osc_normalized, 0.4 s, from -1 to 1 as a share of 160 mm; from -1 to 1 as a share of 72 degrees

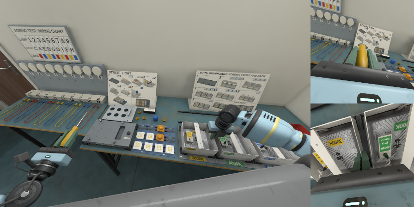R 390 -400 68, 0 0 -100, -27 -96 0, 2. L 420 330 221, 98 -19 0, -19 -98 0, 27. Base. Head -8 42. Camera 114 -12 637, 74 -10 -67, -14 -99 0

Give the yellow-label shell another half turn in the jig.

[-0.005, -0.004, 0.290, -0.004, -0.003, 0.004, 1.00, 0.000, 0.000, 0.000, 0.000, 0.000, 0.000, 0.99, 0.000, 0.000, 0.000, 0.000, 0.000]
